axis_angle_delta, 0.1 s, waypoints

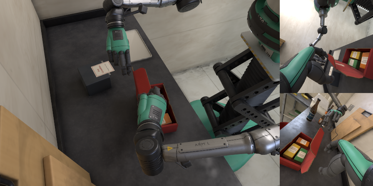R 603 20 195, -2 19 -98, 0 98 19, 55, tips 15 11 124, 24 82 126, 6 82 125, -10 40 66, -21 39 59. L 559 222 211, 21 -63 -75, 54 71 -44, 64, tips 15 -7 125, 23 -86 126, 6 -86 125, -10 -40 66, -21 -39 60. Base. Camera 632 571 743, -9 -61 -79, -99 15 0

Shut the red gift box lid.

right position: -0.5 0.1 -4.5; rotation: -0.91 -0.41 0.08 0.3; gripper: 5.5; thumb: 0.0 0.0 0.0; index: 0.0 0.0 0.0; middle: 0.0 0.0 0.0; ring: 0.0 0.0 0.0; little: 0.0 0.0 0.0
left position: 0.4 -0.6 -5.0; rotation: -0.51 0.22 -0.83 0.1; gripper: 6.3; thumb: 0.0 0.0 0.0; index: 0.0 0.0 0.0; middle: 0.0 0.0 0.0; ring: 0.0 0.1 -0.1; little: 0.0 0.0 -0.1
base: 0.0 0.0 0.0
